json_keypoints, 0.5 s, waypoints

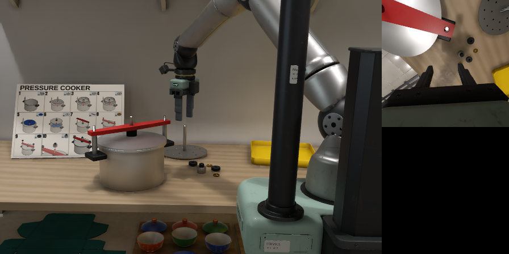R 513 356 216, 0 1 -100, 87 -49 0, 58. Base. Camera -830 323 498, 97 1 -23, 1 -100 2
{"arm": {"points": [512.8, 355.2, 336.2, 479.0, 374.8, 216.3, 546.6, 336.8, 216.1]}, "base": [0.0, 0.0, 0.000]}

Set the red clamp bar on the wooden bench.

{"arm": {"points": [490.4, 469.4, 372.3, 452.1, 461.5, 252.4, 528.1, 477.4, 252.3]}, "base": [-0.1, 0.0, 0.000]}
